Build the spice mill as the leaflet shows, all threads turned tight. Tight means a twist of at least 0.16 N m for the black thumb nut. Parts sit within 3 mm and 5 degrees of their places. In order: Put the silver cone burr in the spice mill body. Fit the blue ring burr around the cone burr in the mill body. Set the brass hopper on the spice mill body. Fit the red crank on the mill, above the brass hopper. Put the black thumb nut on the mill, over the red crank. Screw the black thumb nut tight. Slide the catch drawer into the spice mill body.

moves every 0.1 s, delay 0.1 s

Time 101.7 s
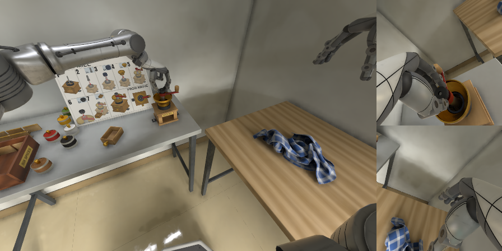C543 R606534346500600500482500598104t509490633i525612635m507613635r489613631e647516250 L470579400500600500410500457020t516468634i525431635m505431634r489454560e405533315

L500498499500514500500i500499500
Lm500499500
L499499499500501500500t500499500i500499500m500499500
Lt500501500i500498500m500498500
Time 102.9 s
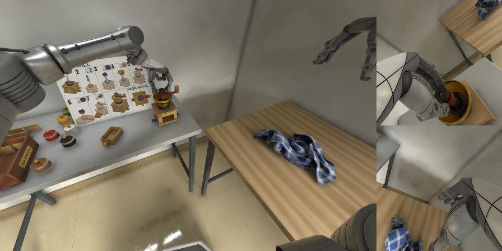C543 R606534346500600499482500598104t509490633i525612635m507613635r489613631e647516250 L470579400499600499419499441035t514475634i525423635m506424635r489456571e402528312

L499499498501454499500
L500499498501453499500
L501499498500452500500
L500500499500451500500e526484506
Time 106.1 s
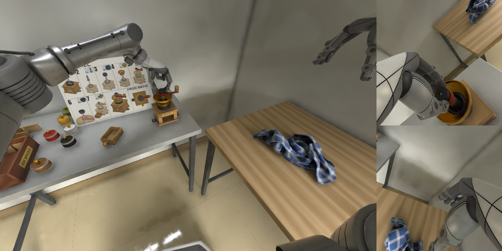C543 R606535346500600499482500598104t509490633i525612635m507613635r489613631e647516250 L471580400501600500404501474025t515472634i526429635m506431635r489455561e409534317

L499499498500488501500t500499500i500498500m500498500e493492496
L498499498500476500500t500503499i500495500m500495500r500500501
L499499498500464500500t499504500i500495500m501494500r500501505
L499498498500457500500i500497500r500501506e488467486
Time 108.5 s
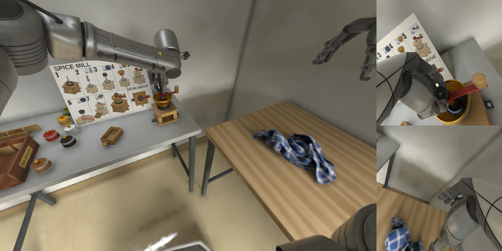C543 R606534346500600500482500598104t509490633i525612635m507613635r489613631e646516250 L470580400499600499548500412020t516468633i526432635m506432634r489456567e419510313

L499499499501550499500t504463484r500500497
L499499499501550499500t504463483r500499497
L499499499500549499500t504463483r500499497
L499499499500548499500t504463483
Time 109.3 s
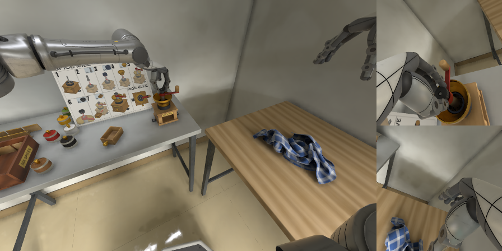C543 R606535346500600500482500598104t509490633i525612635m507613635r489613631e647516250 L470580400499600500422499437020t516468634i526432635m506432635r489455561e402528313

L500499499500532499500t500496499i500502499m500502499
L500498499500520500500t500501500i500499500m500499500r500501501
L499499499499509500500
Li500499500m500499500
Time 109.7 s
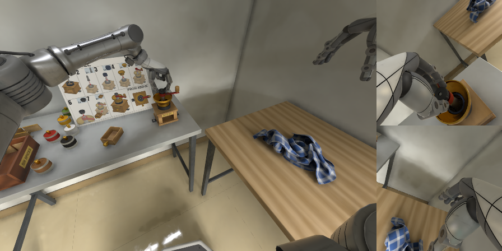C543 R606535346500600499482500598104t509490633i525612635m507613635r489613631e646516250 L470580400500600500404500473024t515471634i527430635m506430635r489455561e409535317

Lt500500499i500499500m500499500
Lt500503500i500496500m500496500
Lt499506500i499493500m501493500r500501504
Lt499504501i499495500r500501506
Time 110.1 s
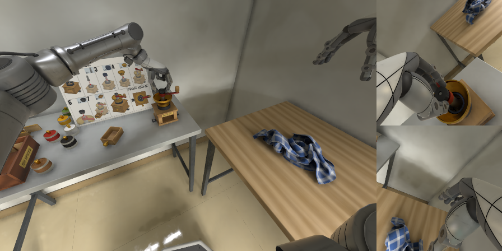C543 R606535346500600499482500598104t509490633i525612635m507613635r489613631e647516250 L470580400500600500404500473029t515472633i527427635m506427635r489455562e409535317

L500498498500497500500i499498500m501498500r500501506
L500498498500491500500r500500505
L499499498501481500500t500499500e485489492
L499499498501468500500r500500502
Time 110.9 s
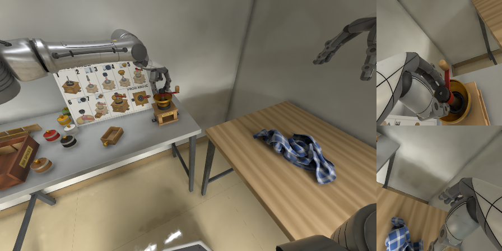C543 R606534346500600499482500598104t509490633i525612635m507613635r489613631e647516250 L470580400500600499443499418035t514475634i526424635m507424635r489456571e402519310

L500499499501452500500
L500500499501451500500e530486507
L500499499501451501500
L500499499500451501500
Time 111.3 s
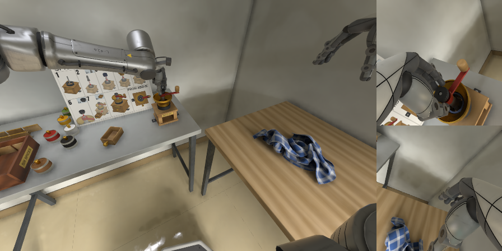C543 R606534346500600499482501598104t509490633i525612635m507613635r489613631e647516250 L470580400501600500511500401035t514475634i526424635m507424635r489456571e412512311

L500498499500451501500e550497514
L499499499500452501500
L500498498500456501500t500497500i500503500m500502500
L500499498500467501500t501494500i500506500m500505500
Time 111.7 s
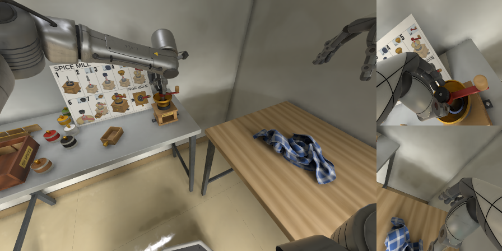C543 R606535346500600499482500598104t509490633i525612635m507613635r489613631e646516250 L470580400501600500572499431035t514475634i526424635m507424635r489456571e430512316

L500499498500479502500t501491500i500509500m500508500
L499499498500490501500t501496500i500505500m500504500
L499499498500499501500t500501500i500501500m500505500e507500500
L499500499500509500500t501489497i499506498m500504498r500500499e496497498
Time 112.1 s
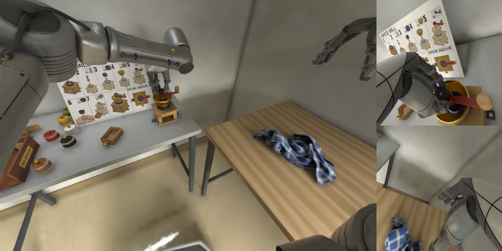C543 R606535346500600499482500598104t509490633i525612635m507613635r489613631e646516250 L470580400500600500587500451025t515471635i526430636m507430635r489456571e436514317

L499499499500520500500t503473490i498514495m499511495r500500497
L499499499500534500500t505460483i497520493m499517492
L499499499500544500500t505461482m499517492r500500497
L498499499500550499500t505461483i497520493m499517492r500500497e452500489
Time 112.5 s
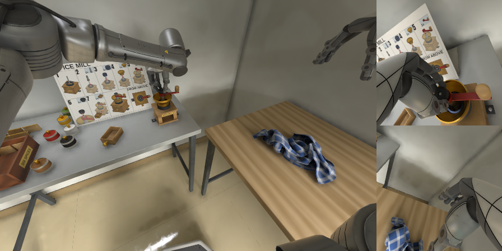C543 R606534346500600500482500598104t509490633i525612635m507613635r489613631e646516250 L470580400499600500558500418020t516468634i526432635m507431634r489456568e423511314

L499499499500552499500t504462482r500500497
L499499499500552499500t504462482i496520492r500500497
L499499499500551499500t504462483r500499497e466512491
L499498499501549499500t504462483r500499497
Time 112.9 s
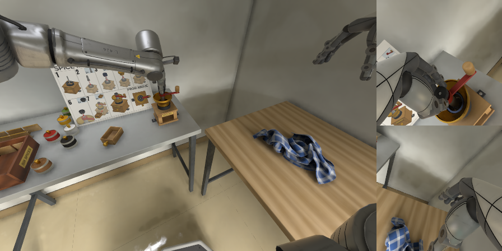C543 R606534346500600500482500598104t509490633i525612635m507613635r489613631e647516250 L470580400499600499496499400019t516467634i526432635m505431634r489456564e406514310

L499498500501545499500t503473490i497515495m500512495
L499498500500535498500t501492498i500504499m500504499r500501501
L499498500500524498500t500500499i501500500m500499500r500501502
L499499499500512499500t500500499i500499500
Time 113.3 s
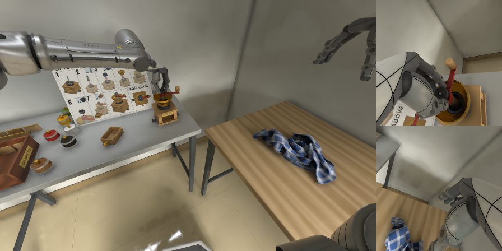C543 R606534346500600500482500598104t509490633i525612635m507613635r489613631e647516250 L470580400500600500441500419022t515469634i526431636m505431635r489456563e401521310

L499499499500502500500i500499500m500499500
L499498499500492500500t500499500i500499500m500499500
L499498499500482500500t500502500i500497500m500496500
L499499499500468500500t499505500i500493499m501493500r500500503e511480498
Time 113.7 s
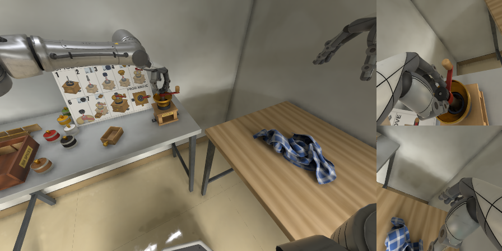C543 R606534346500600499482500598104t509490633i525612635m507613635r489613631e647516250 L470580400500600500447500415026t515471634i527429636m505429635r489456564e401519309

L500499498500458500500t499505500i499494499m501495500r500500505
L500499498500452500500t500503500i499497500r500500505
L500499499500450501500r500500504
L500499499501449501500t500499501e544490512
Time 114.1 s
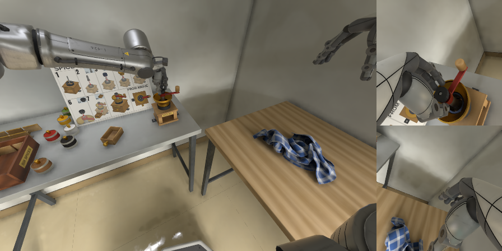C543 R606534346500600500482500598104t509490633i525612635m507613635r489613631e647516250 L470580400501600499501499400036t514475634i526423635m506424635r489456569e410512311

L500500499501448501500m501500500
L499499499500449501500
L499499498499452501500t500498500i500501500m500501501e555506513
L500499498499463501500t501495500i500505500m500504501
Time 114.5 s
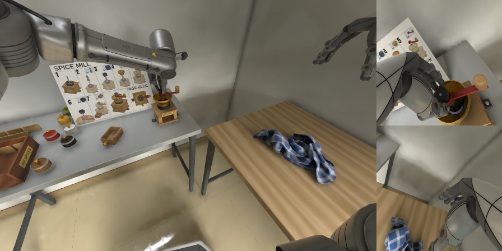C543 R606534346500600499482500598104t509490633i525612635m507613635r489613631e646516250 L470580400501600500568499427035t514475635i525424635m507424635r489456571e430511315

L501499498500475501500t501494500i500508500m500507500
L499500497500487501500t501495500i500507500
L498499498500497501500t500500499i500505500m500506500
L499499498500508501500t501492498i499503499m500503499
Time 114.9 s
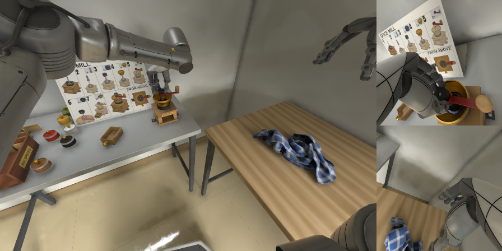C543 R606534346500600499482500598104t509490633i525612635m507613635r489613631e646516250 L470580400500600500588500452025t515471635i526430636m507430635r489456571e437512317

L499499498500517500500t502476493i498510497m499509496r500500498
L499499498500530500500t504462485i497517494m499515492r500500497
L499499499500539500500t505460482i497520492m499517491r500500497e463495492
L498499499500535500500t505461482i497521492m500518492r500500497
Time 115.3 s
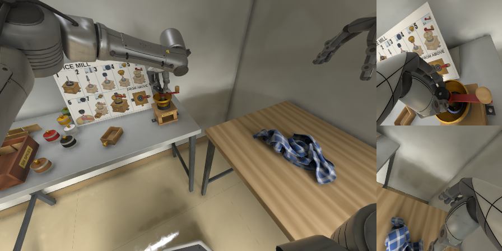C543 R606534346500600500482500598104t509490633i525612635m507613635r489613631e646516250 L470580400499600500568501427020t516468634i525431635m506432635r489456569e426510314

L498498499500524499500t504462483i498521492r500500497
L499498499500513499500t504462483r500500497
Lt504462483r500499497
L499499499t504462483r500499497
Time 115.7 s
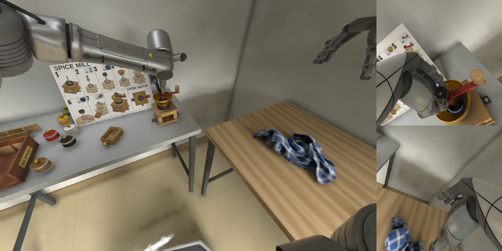C543 R606534346500600499482500598104t509490633i525612635m507613635r489613631e647516250 L470579400499600500544500410020t516468634i527432635m506432635r489456565e419510313

Lt504462483r500499497
L499499499500503500500t504463483i496519493
L499499500500510500500t504463483m499517492r500499498
L499499500500518500500t504463483
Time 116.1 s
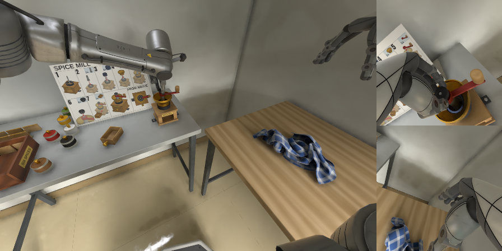C543 R606534346500600499482500598104t509490633i525612635m507613635r489613631e646516250 L470580400499600500541500409020t516467634i526431635m506432635r489455561e418510312

L498499499500531499500t504462483i497520492r500499499e475504494
L498499499500541499500t504462483m501517492
L498499500501538499500t504462483i497521492
L501498500501528499500t503462483m501513494
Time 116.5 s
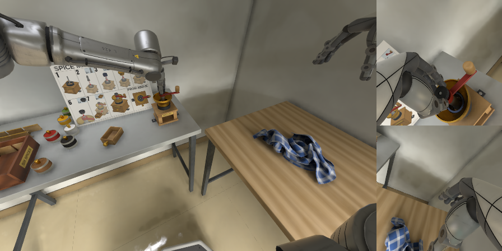C543 R606534346500600500482500598104t509490633i525612635m507613635r489613631e647516250 L470580400499600500498500400018t516467634i527430635m506435634r489454560e407513310

L503498499500515500500t503463483m500510495
L505498498t503465485m500507497
Lt502467486i496521492m500505498
Lt502468487m500504498
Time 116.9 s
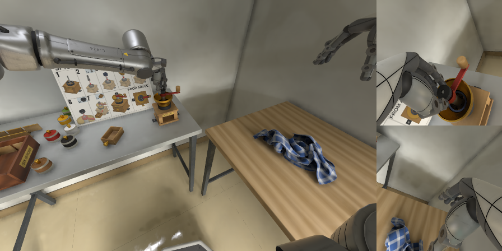C543 R606534346500600499482500598104t509490633i525612635m507613635r489613631e647516250 L469580400499600500480500402017t516467634i526430635m507438633r489454560e405514309

Lt501476491i497516495m500503498
Lt500492498i499506499m500501499
Lt500501500i501500500m500500499
Li501500500m500500499
Li501499500m500499500
Lt500499499
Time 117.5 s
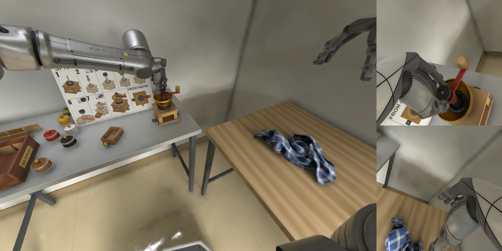C543 R606534346500600499482500598104t509490633i525612635m507613635r489613631e647516250 L469580400499600500480500402022t515470634i527427636m506436633r489454560e405514309

Lt500501499i500497499m501497500
Lt499505500i499494500m501490501r500501503
Lt499508500i499493500m501485501r500502506
Lt499506500i499497500m501487501r500503507
Lt500502500m500495501r500501506
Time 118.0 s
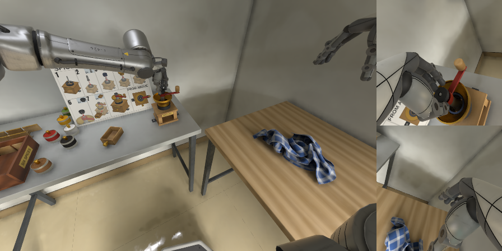C543 R606535346500600499482500598104t509490633i525612635m507613635r489613631e646516250 L470580400499600500479500402040t514477634i526421636m507421635r489456566e405514309

Lt500499501i500502500m500501501r500500505
L498498499
L499493499t500499500i500501500r500500502
L501488498
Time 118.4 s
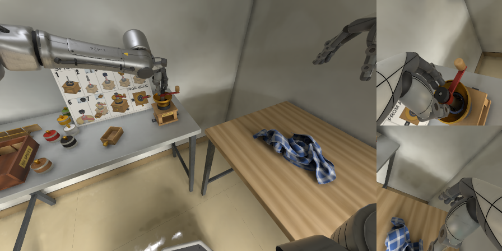C543 R606535346500600499482500598104t509490633i525612635m507613635r489613631e647516250 L470579400499600500479500402037t514476634i526423636m507422636r489456571e405513309

L506483496e507491499
L513482494e511489500
L525488491e516492503
L535495488e521495506
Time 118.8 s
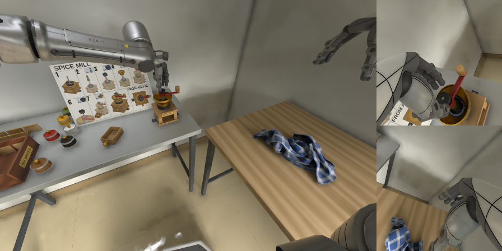C543 R606534346500600500482500598104t509490633i525612635m507613635r489613631e647516250 L474573398500600500479500402037t514476634i526423635m507422636r489456571e409509309

L540500487e525497508
L538502488
L527508491
L514515494
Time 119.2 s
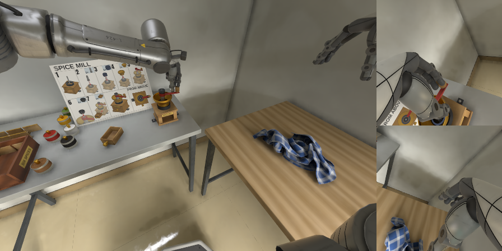C543 R606535346500600499482500598104t509490633i525612635m507613635r489613631e646516250 L490574394499600500479500402037t514476634i526423635m507422636r489456571e417508312

L503515499
L498509503
L496503505
L496500505
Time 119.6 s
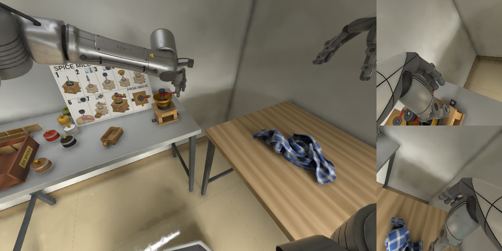C543 R606534346500600499482500598104t509490633i525612635m507613635r489613631e647516250 L492579395499600500479500402037t514476634i526423635m507422636r489456571e418511313

L497499503
L498498501
L499493499
L500487497
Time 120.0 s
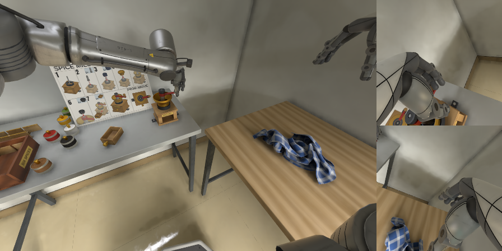C543 R606534346500600499482500598104t509490633i525612635m507613635r489613631e646516250 L491578396499600500479500402037t514476634i526423635m507422636r489456571e418512313

L500484497
L499484498e503492497
L499489499e503494498
Le503499500
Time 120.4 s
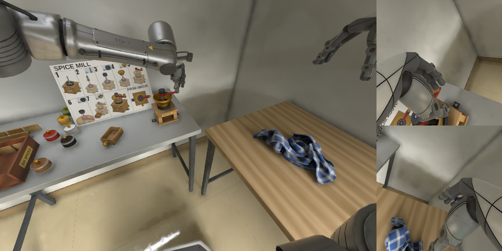C543 R606534346500600499482500598104t509490633i525612635m507613635r489613631e646516250 L491573395500600500479500402037t514476634i526423635m507422636r489456571e418508312

hold
hold
L497500496500502500500t500502500i500498500m500498500
L493502493501504500500t499505500i500494500m500495500
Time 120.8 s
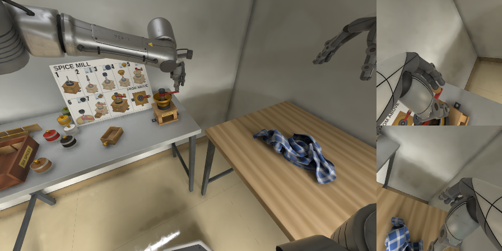C543 R606534346500600499482500598104t509490633i525612635m507613635r489613631e646516250 L491573395499600500478500402038t514477634i526422636m507422636r489456571e418508312

L488504488501506501500t499508500i500492500m500492500
L484506484501509503500t498510500i500490500m500490500
L479508479501513504500t498511500i500490500m500490500
L474510475502516504500t499509500i500491500m499491500e468501487
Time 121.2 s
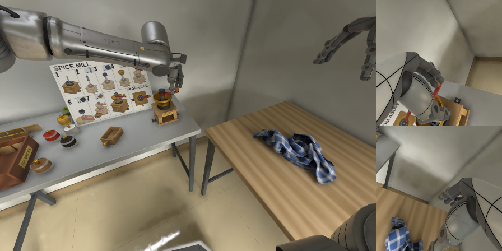C543 R606534346500600499482500598104t509490633i525612635m507613635r489613631e646516250 L486575390497600502468501405057t513486634i526412636m507412636r489456571e409509309

L471511472502518504500e465501484
L470512471502518504500e466503483
L470513471502518504500
L470512471502518504500
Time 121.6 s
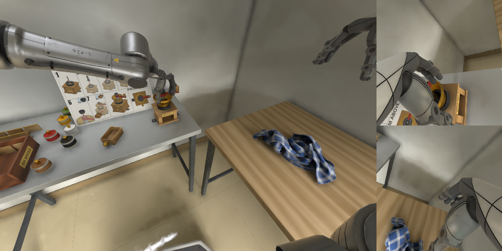C543 R606534346500600500482500598104t509490633i525612635m507613635r489613631e647516250 L474580380491599507445501417071t511493634i526405636m506405636r489456571e393510301

L470512471502518504500
L469512472502518504500
L468512475503518503500
L467513478503519503500e475502476
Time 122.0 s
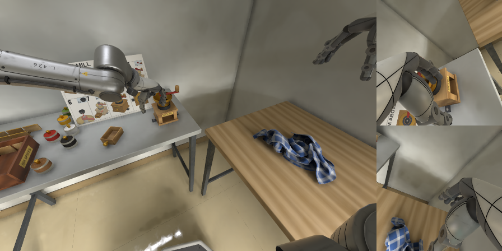C543 R606534346500600500482500598104t509490633i525612635m507613635r489613631e647516250 L460586367488598516422501437071t511493634i526405636m506405636r489456571e379512291

L465513481504519503500e478499475
L463512484504518503500
L461512487504518502500
L459512489504518502500
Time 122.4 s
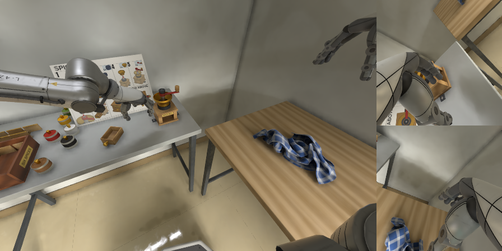C543 R606534346500600500482500598104t509490633i525612635m507613635r489613631e647516250 L447591362490597524410501457071t511493634i526405636m506405636r489456571e370512280

L459513490504518502500
L459513491504518502500
L459513491505518502500
L460512490505518501500
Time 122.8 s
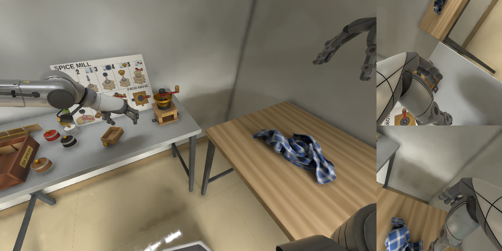C543 R606534346500600500482500598104t509490633i525612635m507613635r489613631e647516250 L430596358495594533402501483071t511493634i526405636m506405636r489456571e361520270

L463513490504517501500e487521486
L468514492504516501500e491517491
L475513495503513501500
L481512496502509500500
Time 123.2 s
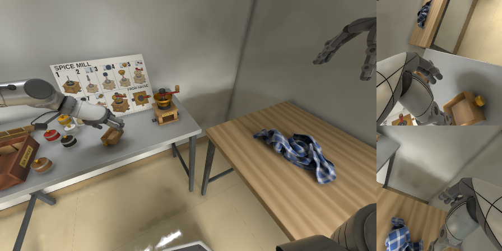C543 R606534346500600500482500598104t509490633i525612635m507613635r489613631e647516250 L416602355503592539400501507071t511493634i526405636m506405636r489456571e356528264

L489509497501505500500
L495506498501503501500
L498502499
hold
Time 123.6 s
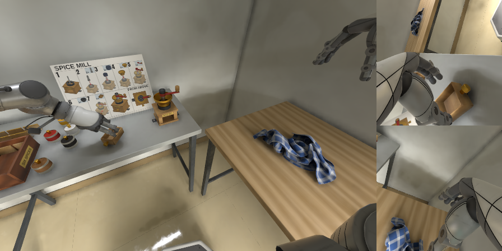C543 R606535346500600500482500598104t509490633i525612635m507613635r489613631e647516250 L412606355506591541401500514071t511493634i526405636m506405636r489456571e355531264

hold
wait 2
L501500499
hold
hold
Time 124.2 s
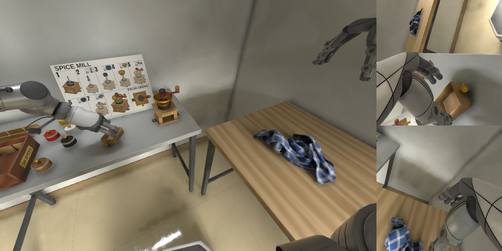C543 R606535346500600499482500598104t509490633i525612635m507613635r489613631e647516250 L412606355506591541401500514071t511493634i526405636m506405636r489456571e355531264

hold
L500502499
L500505499
L499511500
L499515500
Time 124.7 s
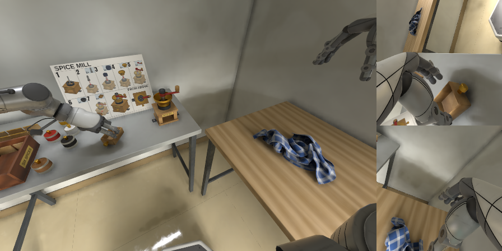C543 R606535346500600500482500598104t509490633i525612635m507613635r489613631e647516250 L412609355506591540401500514071t511493634i526405636m506405636r489456571e355532265

L500517499
L500516499
L500511499500500500500e502502505
L500506498e502501505
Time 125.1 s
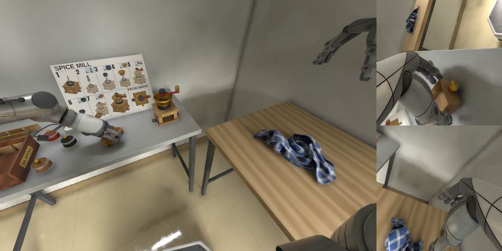C543 R606534346500600499482500598104t509490633i525612635m507613635r489613631e647516250 L412616355506591540401500514071t511493634i526405636m506405636r489456571e355535266

hold
L500500499
hold
Lt501496500i500503500m500503500
Lt501493500i500506500m500507500
Lt502490500i500509500m500510500
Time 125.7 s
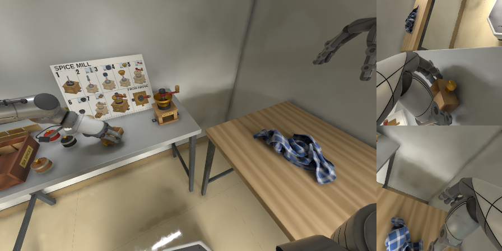C543 R606534346500600500482500598104t509490633i525612635m507613635r489613631e647516250 L412616355506591540401500514065t512489634i526408636m506408636r489456571e355535266

Lt502490500i500510500m500511500
Lt500501500i500505500m500501500
Lt501486498i499505499m500506498r500500499
Lt502469494i498512498m500513496r500500497
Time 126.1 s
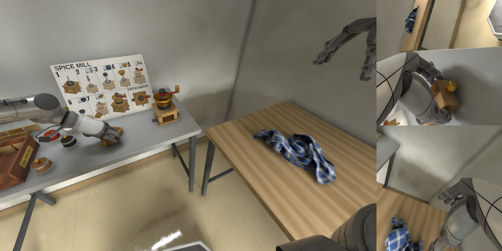C543 R606534346500600499482500598104t509490633i525612635m507613635r489613631e647516250 L412616355506591540401500514056t512487634i526414636m506414636r489456571e355535267

Lt504457488i498519497m500519494
Lt504459489m500520494r500500497
Lt504458488i498522496m499522494r500500497
Lt504458488r500500497
Lt504458488r500500497
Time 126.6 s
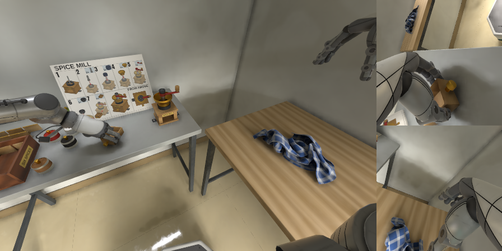C543 R606534346500600499482500598104t509490633i525612635m507613635r489613631e647516250 L412616355506591540401500514054t513484634i526414635m506414635r489456566e355535267

Lt504458488r500499497
L500496499t504458488r500499497
L500492499500499500500t504458488r500499497
L500484499500498500500t504458488
